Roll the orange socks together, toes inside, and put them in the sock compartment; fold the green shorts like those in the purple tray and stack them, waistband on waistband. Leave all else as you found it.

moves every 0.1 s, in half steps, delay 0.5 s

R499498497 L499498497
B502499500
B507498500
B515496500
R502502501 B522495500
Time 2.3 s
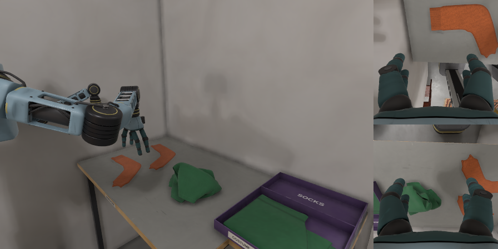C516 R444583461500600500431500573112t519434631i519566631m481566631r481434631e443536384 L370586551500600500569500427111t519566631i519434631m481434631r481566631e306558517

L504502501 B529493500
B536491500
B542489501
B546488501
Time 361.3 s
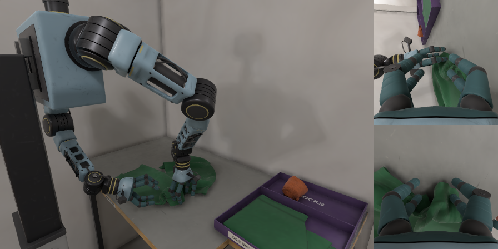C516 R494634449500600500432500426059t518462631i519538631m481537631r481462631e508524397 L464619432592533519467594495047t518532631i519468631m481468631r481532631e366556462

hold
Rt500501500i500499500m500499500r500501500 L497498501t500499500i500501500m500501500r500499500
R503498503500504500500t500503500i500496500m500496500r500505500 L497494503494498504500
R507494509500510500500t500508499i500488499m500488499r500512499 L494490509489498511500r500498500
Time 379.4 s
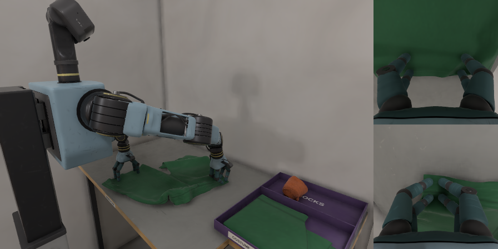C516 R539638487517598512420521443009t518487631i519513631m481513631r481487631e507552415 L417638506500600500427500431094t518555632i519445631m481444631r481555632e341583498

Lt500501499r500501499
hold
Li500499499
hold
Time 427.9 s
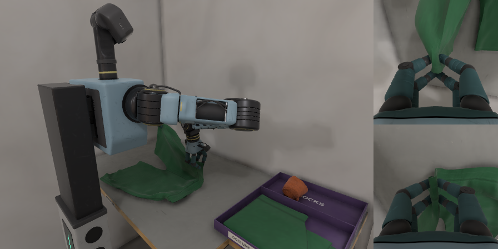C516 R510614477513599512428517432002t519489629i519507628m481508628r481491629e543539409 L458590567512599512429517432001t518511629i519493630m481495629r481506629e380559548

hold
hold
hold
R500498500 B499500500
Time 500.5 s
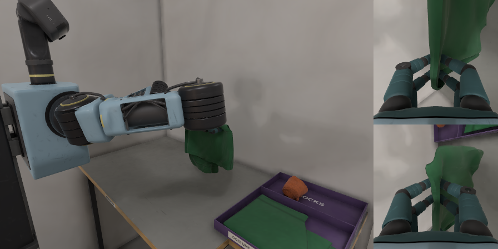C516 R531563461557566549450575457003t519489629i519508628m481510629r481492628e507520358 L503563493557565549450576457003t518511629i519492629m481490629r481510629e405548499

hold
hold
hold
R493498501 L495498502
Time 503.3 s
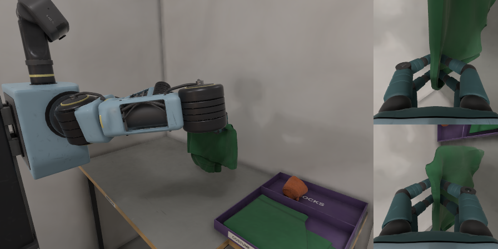C516 R534562461556564552453577457003t519489629i519508628m481510629r481492628e507521356 L506562493557564551453576456003t518511629i519492629m481490629r481510629e408548496

B496444500
L496498499 B496440501
B495438501
B495438500
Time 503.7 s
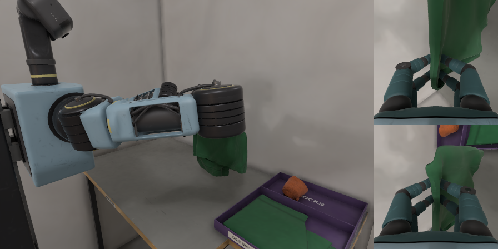C516 R543562450556564552452577457003t519489629i519508628m481510629r481492628e514521347 L514562482557564551453577457003t518511629i519492629m481490629r481510629e415548487

R496498499 B495438500
B496440500
B496443500
B496448500
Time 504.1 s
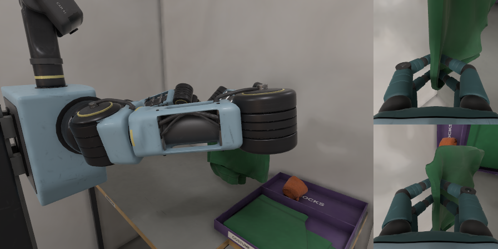C516 R558563432556564552453577457003t519489629i519508628m481510629r481492628e529521330 L530562464557564551453577456003t518511629i519492629m481490629r481510629e430548469

B496454500
B497461500
B498468500
B498477500
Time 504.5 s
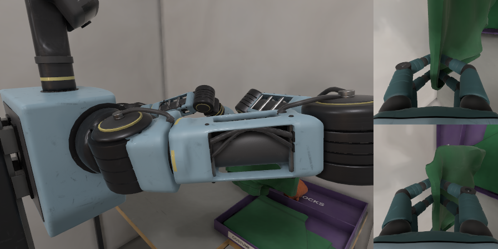C516 R575563412556564552452577457003t519489629i519508628m481510629r481492628e545521310 L546563443557564552452577457003t518511629i519492629m481490629r481510629e446548449

B498486500
hold
hold
hold
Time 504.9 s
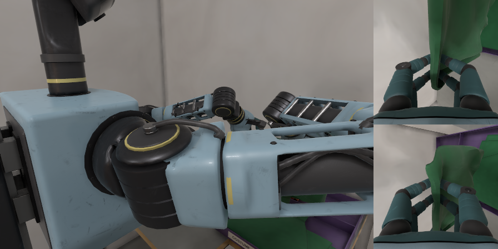C516 R587563398556564552452577457003t519489629i519508628m481510629r481492628e558521295 L558562429556564552452577457003t518511629i519492629m481490629r481510629e459548434

hold
hold
hold
hold
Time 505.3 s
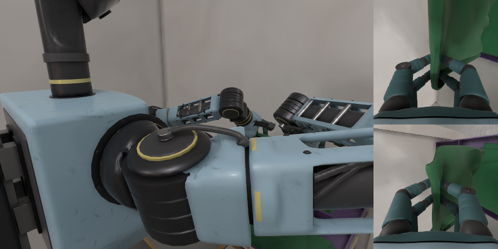C516 R590563394556564552452577457003t519489629i519508628m481510629r481492628e562521289 L561563425556564552452577457003t518511629i519492629m481490629r481510629e463548429

hold
hold
hold
hold
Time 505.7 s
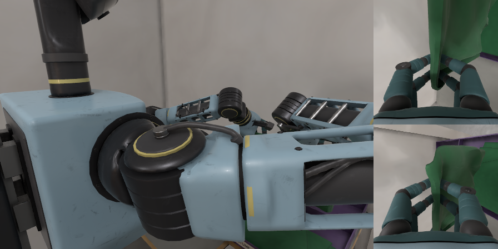C516 R589563394556564552452577457003t519489629i519508628m481510629r481492628e562521289 L561563425557564552452576456003t518511629i519492629m481490629r481510629e463548429

hold
hold
L496498500
hold
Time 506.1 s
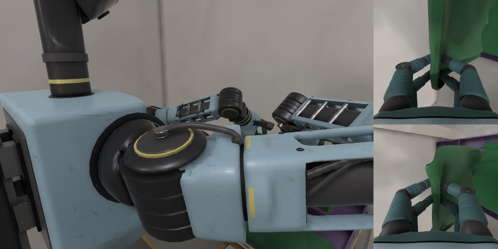C516 R589563394556564552452577457003t519489629i519508628m481510629r481492628e562521289 L561563425557564552453577456003t518511629i519492629m481490629r481510629e463548429

hold
R506498507 L506498507
R514498512501500498500 L514500512
R523500518 L523500518501500498500
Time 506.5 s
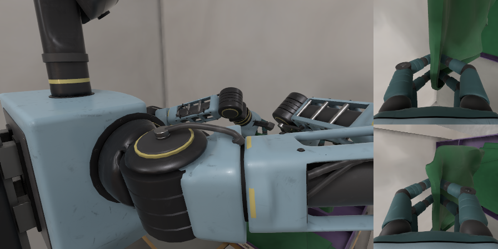C516 R590563394556564552452577457003t519489629i519508628m481510629r481492628e562521289 L561563425557564552453577457003t518511629i519492629m481490629r481510629e463548429

R527502519 L527502519
R529506520501502498500 L530504523
R530506521 L532506523
R532510522501502496500 L532510523501502498500
R533510524 L533510524503502497500
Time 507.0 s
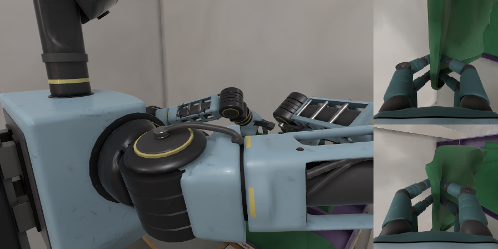C516 R591563395556564552453577457003t519489629i519508628m481510629r481492628e562521290 L562563426556564552453576456003t518511629i519492629m481490629r481510629e463548428

R532514523 L531514525
R530516523 L532514523
R529518520501500496500 L528518522
R525522519 L527522519501500496500
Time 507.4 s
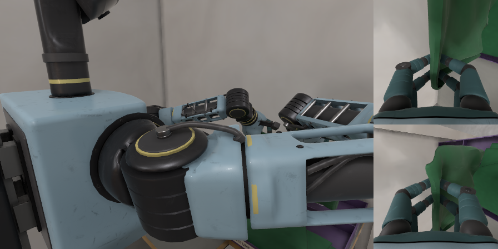C516 R596564398557564552452577457003t519489629i519508628m481510629r481492628e563522293 L567564430557564552453577457003t518511629i519492629m481490629r481510629e466546426

R522524515 L523526518
R518526514503500499500 L519528516501502496500
R516526513503502499500e500508522 L516526515
R513524512 L511524511
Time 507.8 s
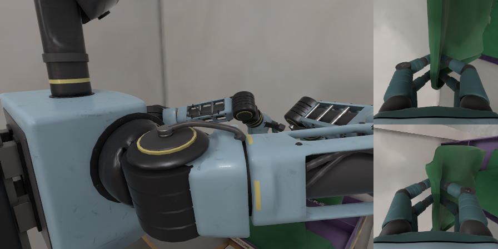C516 R602566403558563552453577458003t519489629i519508628m481510629r481492628e563523298 L573566434557563552453577458003t518511629i519492629m481490629r481510629e468546423

R508516507 L505516509
R501508503501500498500 L500508504501500498500
hold
hold
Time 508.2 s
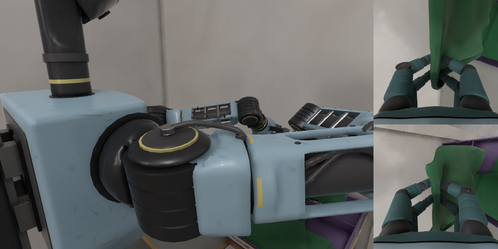C516 R606571406558562552454578458003t519489629i519508628m481510629r481492628e563525301 L578571437558562552454578458003t518511629i519492629m481490629r481510629e470545420

hold
hold
hold
hold
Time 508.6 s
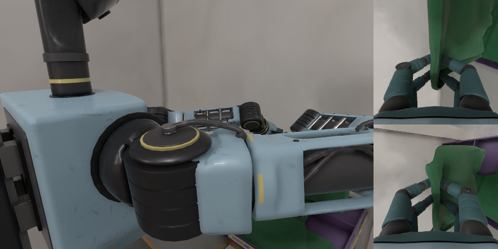C516 R609574407559562552453579459003t519489629i519508628m481510629r481492628e563526304 L580574439559562552454578459003t518511629i519492629m481490629r481510629e471546418

L494496500
hold
hold
hold
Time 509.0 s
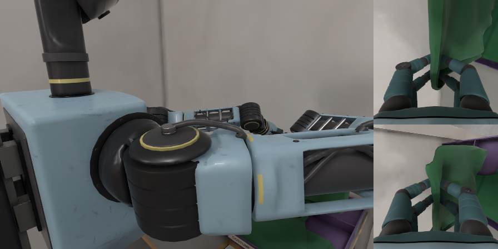C516 R608574407559562552454579460003t519489629i519508628m481510629r481492628e563526304 L581574439559562552454579459003t518511629i519492629m481490629r481510629e471546418

hold
hold
hold
R504494506501500496500 L502494505501500496500
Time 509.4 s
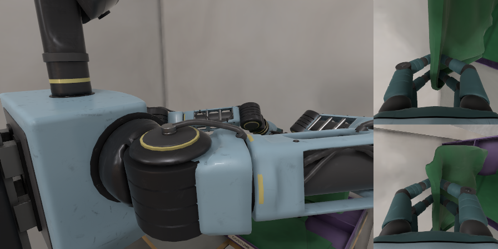C516 R608574407559562552454579459003t519489629i519508628m481510629r481492628e563526304 L580574439559562552454579459003t518511629i519492629m481490629r481510629e471546418

R510492513502500494500 L508492512504500495500
R515492517503500493500 L513492516504500495500
R516492519 L512494518504500495500
R515494517504500495500 L510494517504500495500
R512494513504500495500 L509496514504500495500
R507498509 L504498510
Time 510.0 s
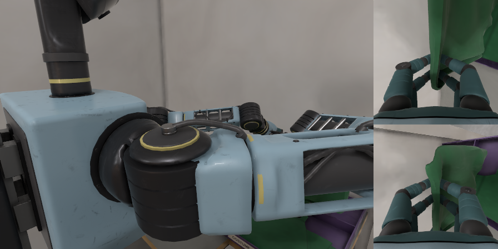C516 R609574407559561552454579460003t519489629i519508628m481510629r481492628e563526304 L581574439559561552454579459003t518511629i519492629m481490629r481510629e471546418

R503504503 L502504505
R499514502 L499514502
R497524501 L496524500
R497530501 L494530500
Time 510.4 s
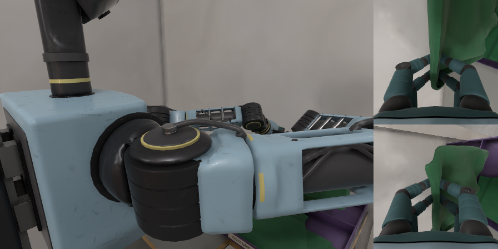C516 R612573410561559553456581461003t519489629i519508628m481510629r481492628e563527307 L584573442561559554456581461003t518511629i519491629m481490629r481510629e473544416

R494530498 L492530499
R490526494 L487526495
R483518489 L481520488
R477514482 L474514483
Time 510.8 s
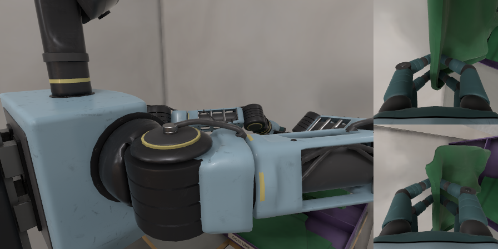C516 R613574412561558554457582462003t519489629i519508628m481510629r481492628e563528308 L585574443561558554457582462003t518511629i519491629m481490629r481509629e474543414

R472512478 L471514480
R474514479e501502486 L473512481e483514521
R477514482 L475514481
R482516486 L480516486
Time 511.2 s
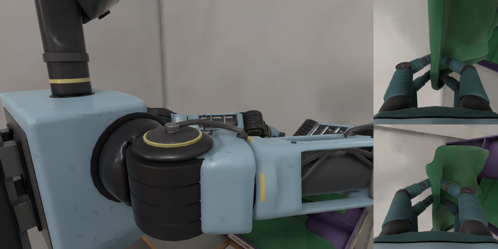C516 R613579412562557554457582462003t519489629i519508628m481510629r481492628e563530308 L585579443561557554457582462003t518511629i519491629m481490629r481509629e474546413

R486518488 L483518489
R487518490 L486518492
R488518491 L488518493
R488518493 L488518493
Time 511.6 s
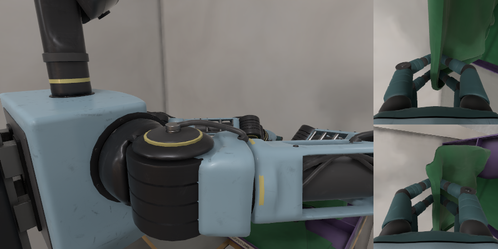C516 R610582408562557554457582462003t519489629i519508628m481510629r481492628e563531305 L581582440561557554457582462003t518511629i519491629m481490629r481509629e471550417

R490518494 L490518494
hold
hold
hold
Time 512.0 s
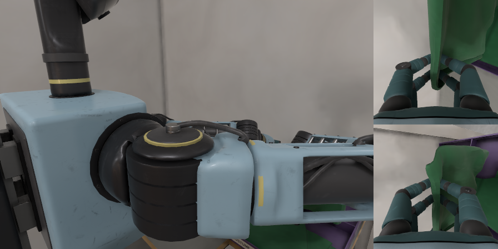C516 R607585406562557554457582462003t519489629i519508628m481510629r481492628e563532303 L579585438561557554457582462003t518511629i519491629m481490629r481509629e469552419

L494498500
hold
hold
L496498500
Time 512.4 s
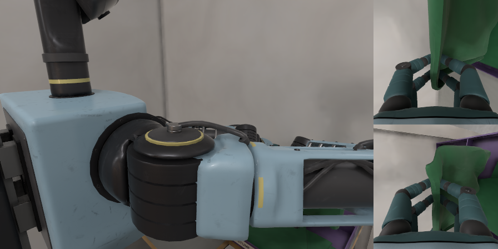C516 R606588405562557554457582462003t519489629i519508628m481510629r481492628e563534303 L578588437561557554457582462003t518511629i519491629m481490629r481509629e468554419

hold
hold
hold
hold
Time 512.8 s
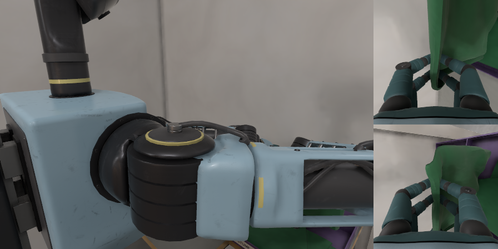C516 R606589405562557554457582462003t519489629i519508628m481510629r481492628e563534303 L578588437561557554457582462003t518511629i519491629m481490629r481509629e468554419

hold
hold
hold
hold
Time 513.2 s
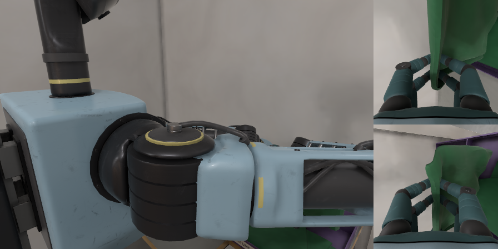C516 R606589405562557554457582462003t519489629i519508628m481510629r481492628e563534303 L578589437561557554457582462003t518511629i519491629m481490629r481509629e468554419

hold
hold
hold
R494508498 L494508498
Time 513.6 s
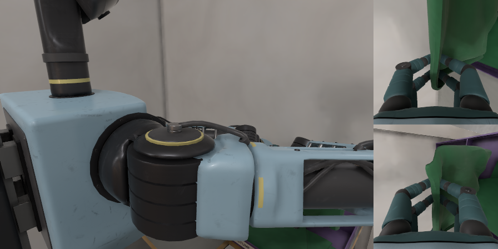C516 R606588405562557554457582462003t519489629i519508628m481510629r481492628e563534303 L578589437561557554457582462003t518511629i519491629m481490629r481509629e468554419

R493518497 L494518498498500499500
R491526494 L491526496
R488526493499498502500 L490524494497500501500
R487520490497498501500 L485520490
R482514486 L482514486497500501500
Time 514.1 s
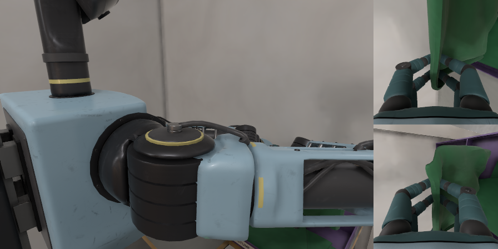C516 R606589405562557554457582462003t519489629i519508628m481510629r481492628e563534303 L578589437561557554457582462003t518511629i519491629m481490629r481509629e468554419

R477510482497500501500 L476510484
R472508478 L471508480497500501500
R470506477499500502500e500494483 L468506477
R469508475499500502500 L467508476499500502500
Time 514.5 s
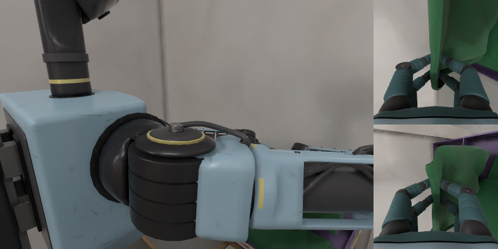C516 R605593405561558554457582462003t519489629i519508628m481510629r481492628e563535303 L577593436561558554457581461003t518511629i519491629m481490629r481509629e468555418

R469508475497500503500 L467508474499500504500
R467510474 L467510476497500503500
R467510474494500504500 L467510474496498505500
R465512473496500505500 L467512474494498504500e489506506
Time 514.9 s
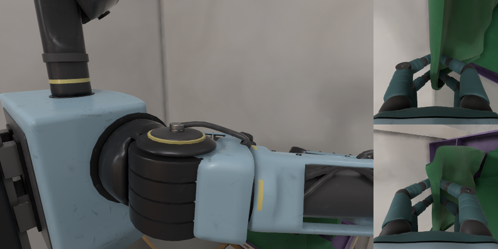C516 R602595402560559554456581461003t519489629i519508628m481510629r481492628e563536301 L574595433561559553456581460003t518511629i519492629m481490629r481509629e466558420

R465514473493500506500 L465514473495500507500
R466516471493500506500 L465514473493500506500
R465518473493500506500 L465516473495500507500
R467518474495500507500 L465518473493500506500
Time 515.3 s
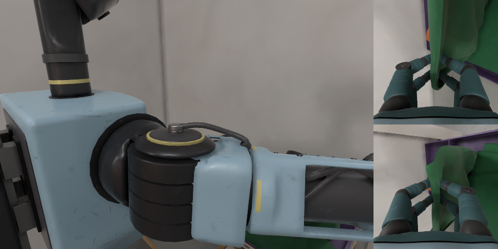C516 R597597397560561553455580460003t519489629i519508628m481510629r481492628e563536297 L569596429560561552454579460003t518511629i519492629m481490629r481509629e463560422

R467520474495500507500 L467520474493500506500
R467522474495500507500 L467522474493500506500
R467524474493500506500 L469524475493500506500
R469524475493500506500 L469526475495500507500
